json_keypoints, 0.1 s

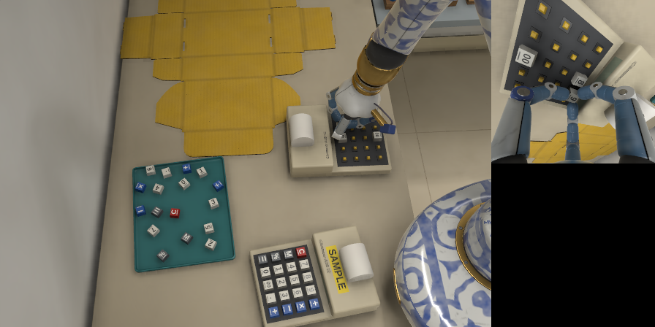R 264 -333 42, 20 0 -98, 98 0 20, 17, tips 0 -15 132, 14 8 133, -15 8 133. Base. Camera 453 251 974, 2 -48 -88, -100 4 -4
{"arm": {"points": [239.5, -332.5, 159.8, 246.0, -333.0, 38.6, 281.7, -332.9, 46.0], "thumb": [0.0, -15.2, 132.2], "index": [14.1, 8.0, 133.2], "middle": [-15.4, 8.0, 133.0]}, "base": [0.0, 0.0, 0.000]}

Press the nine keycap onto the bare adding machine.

{"arm": {"points": [239.5, -332.5, 154.6, 253.4, -333.1, 34.9, 274.3, -333.0, 39.2], "thumb": [0.0, -14.1, 131.8], "index": [8.1, 6.9, 130.2], "middle": [-9.4, 6.1, 129.9]}}
